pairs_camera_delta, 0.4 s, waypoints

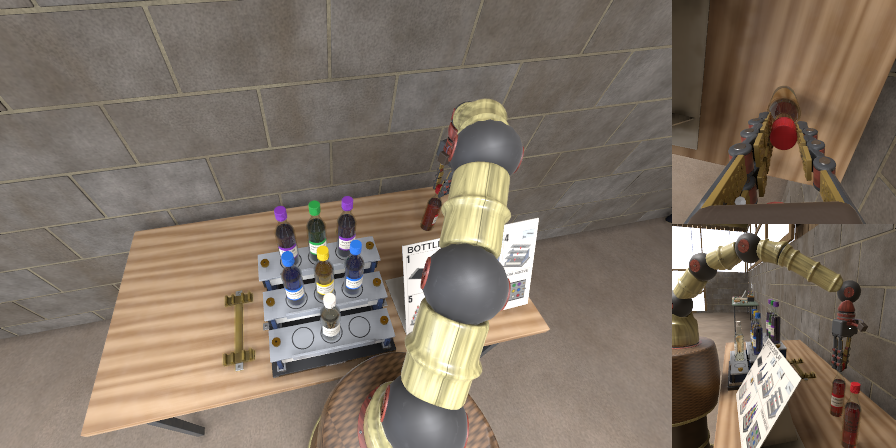R 371 -129 1077, 0 64 77, -49 -67 56, 27. Base. Camera 1716, 0 -63 -78

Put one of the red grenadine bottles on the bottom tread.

position x=-19 y=-85 z=-135 rotation rx=+0.2 ry=+0.8 rz=+1.1 grip=-11 | base forward=+0 left=+0 turn_left=+0.0
